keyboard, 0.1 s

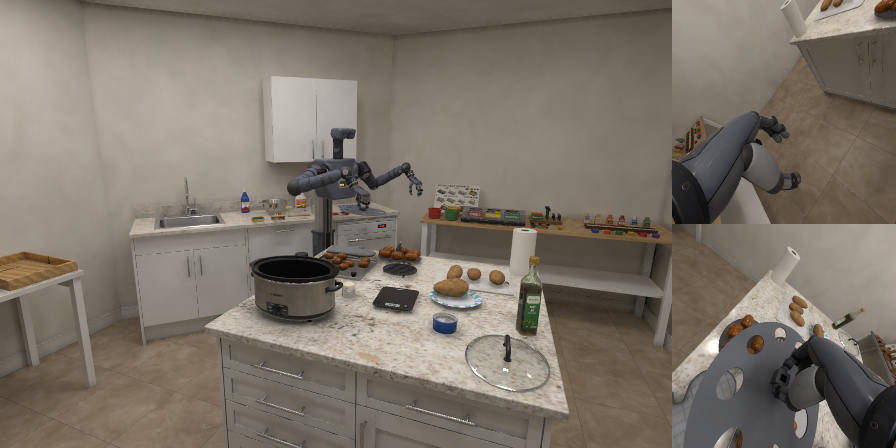R 155 412 2205, 0 100 0, 88 0 -47, 9, tips 15 30 124, 15 62 126, 7 45 63, -10 43 56, -22 42 51. L 596 441 2939, 1 100 0, -67 0 75, 55, tips 15 -12 125, 24 -82 126, 7 -83 126, -10 -40 66, -22 -39 59. Base. Camera 715, 0 22 97, 100 0 0

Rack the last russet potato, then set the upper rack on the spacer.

R> a1 x9 L> s1 x1 B 0 0 0.5
